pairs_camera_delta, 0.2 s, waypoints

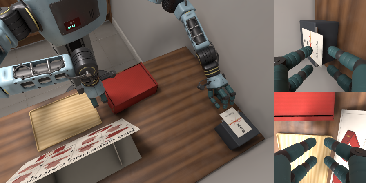R -158 29 700, -3 50 86, 52 75 -42, 11, tips 19 -14 131, 19 14 131, -19 14 131, -19 -14 131. L 374 53 765, 39 92 10, -28 2 96, 23, tips 19 20 131, 19 -20 131, -19 -20 131, -19 20 131. Base. Camera 774, 3 -50 -87

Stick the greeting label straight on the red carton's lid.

R: position x=+0 y=+0 z=+0 rotation rx=-0.2 ry=+0.2 rz=-0.1 thumb thumb_x=+0 thumb_y=+0 thumb_z=+0 index index_x=+0 index_y=+0 index_z=+0 middle middle_x=+0 middle_y=+0 middle_z=+0 ring ring_x=+0 ring_y=+0 ring_z=+0 | L: position x=+8 y=+18 z=+2 rotation rx=+0.0 ry=+0.0 rz=-0.1 grip=+1 thumb thumb_x=+0 thumb_y=+0 thumb_z=+0 index index_x=+0 index_y=+0 index_z=+0 middle middle_x=+0 middle_y=+0 middle_z=+0 ring ring_x=+0 ring_y=+0 ring_z=+0 | base forward=+0 left=+0 turn_left=+0.0
